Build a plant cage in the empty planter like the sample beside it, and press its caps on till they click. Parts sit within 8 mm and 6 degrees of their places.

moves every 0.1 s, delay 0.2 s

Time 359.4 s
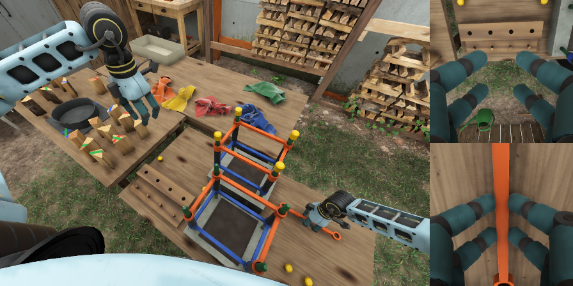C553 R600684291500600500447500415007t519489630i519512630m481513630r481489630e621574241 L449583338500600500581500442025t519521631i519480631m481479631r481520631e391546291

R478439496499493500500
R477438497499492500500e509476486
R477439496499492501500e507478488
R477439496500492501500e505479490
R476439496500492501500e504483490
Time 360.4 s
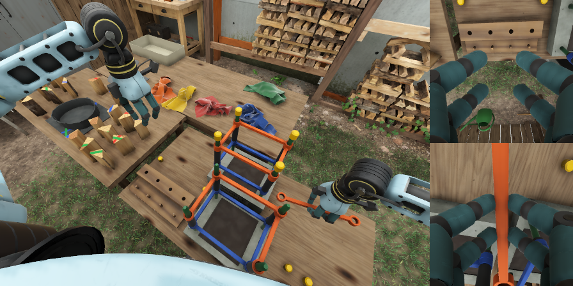C553 R581631288500600501468501405007t519489630i519512630m481512630r481489630e627557231 L449583339500600500581500442025t519521631i519480631m481479631r481520631e391546291

R464446503499492500500
R459449506499492501500
R454454508500491501500e487489548
R449460510500491500500e483487555
R444469510500491500500
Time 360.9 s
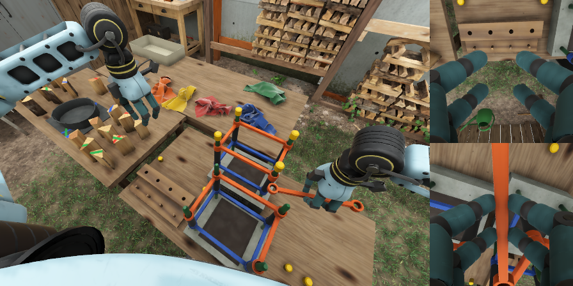C553 R565608290500600501479501402007t519489630i519512630m481512630r481489630e625553243 L449583339500600500581500442025t519521631i519480631m481479631r481520631e391546291

R441478510499492500500
R441487509499492501500
R445494508500493501500
R456499505500495501500
R469500503501496501500
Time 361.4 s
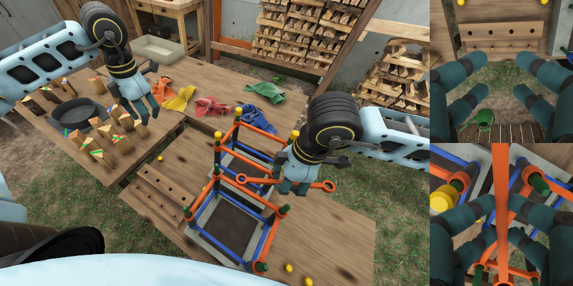C553 R541599295501600500492500400007t519489630i519512630m481512630r481489630e612549268 L449583338500600500581500442025t519521631i519480631m481479631r481520631e392546291

R484500500
R494500499
R499500499500500501500
hold
hold
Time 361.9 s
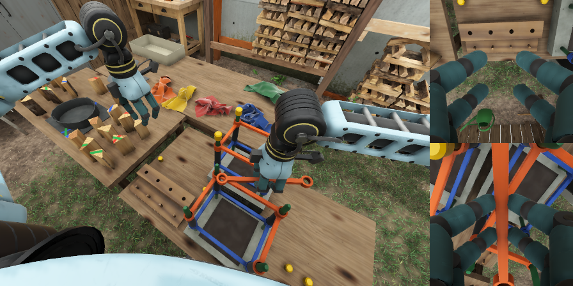C553 R532599296500600500495500400007t519489630i519512630m481512630r481489630e606549274 L449583338500600500581500442025t519521631i519480631m481479631r481520631e391546291

B500501499
B497506492
B492515480
B486526465
B481536452
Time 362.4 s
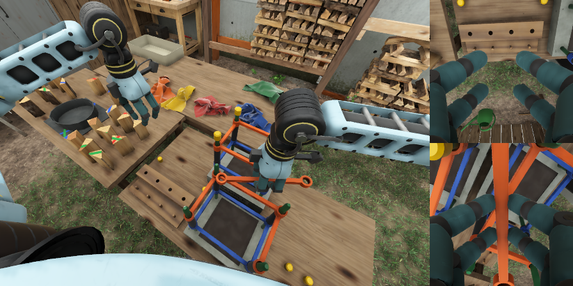C553 R532599296499600500495500400007t519489630i519512630m481512630r481489630e604549273 L449583338500600500581500442025t519521631i519480631m481479631r481520631e390546290

B478544442
B476550434
B474554429
B474556427
B475554429
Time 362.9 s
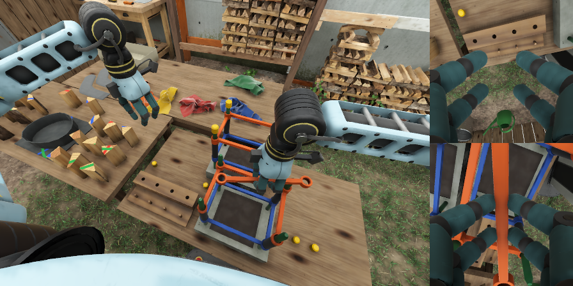C553 R532599296500600500495500400007t519489630i519512630m481512630r481489630e605549275 L449583339500600500581500442025t519521631i519480631m481479631r481520631e391546292

B476550434
B478544442
B482536452
B487526465
B492515479
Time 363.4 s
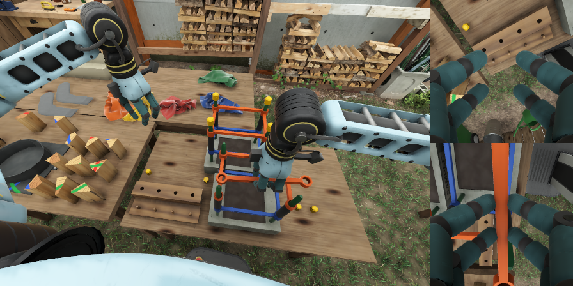C553 R533599296500600500495500400007t519489630i519512630m481512630r481489630e607549275 L449583339500600500581500442025t519521631i519480631m481479631r481520631e393546292

R504500500
hold
hold
hold
hold
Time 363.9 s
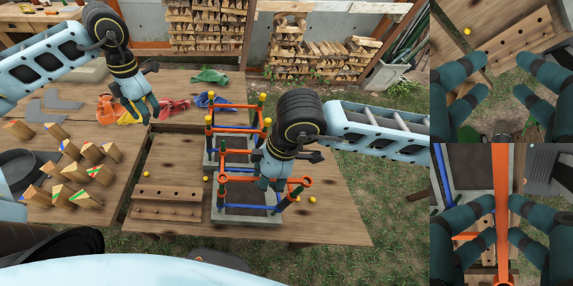C553 R532599296500600500495500400007t519489630i519512630m481512630r481489630e605549274 L449583338500600500581500442025t519521631i519480631m481479631r481520631e391546291

hold
hold
hold
hold
hold
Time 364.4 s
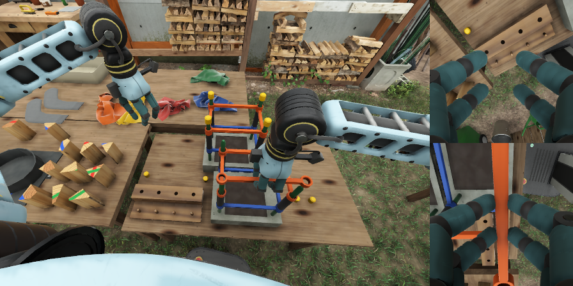C553 R532599296500600500495500400007t519489630i519512630m481512630r481489630e606549274 L449583339500600500581500442025t519521631i519480631m481479631r481520631e392546291

hold
hold
R500500498500501500500
R500501498500503500500
R501507498
R501514498
